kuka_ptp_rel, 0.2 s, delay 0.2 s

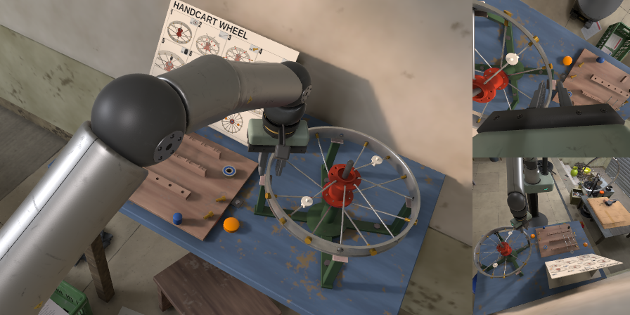R joints 20 45 9 76 -8 60 -40, 644 -151 183, -1 0 -100, -52 86 0, 24. Torso joints 550. Camera 37 -334 916, 61 26 -75, 48 -87 9

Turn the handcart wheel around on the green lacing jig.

PTP_REL {A1 -0.06, A2 0.77, A3 -0.11, A4 0.47, A5 -0.12, A6 -1.24, A7 0.10}
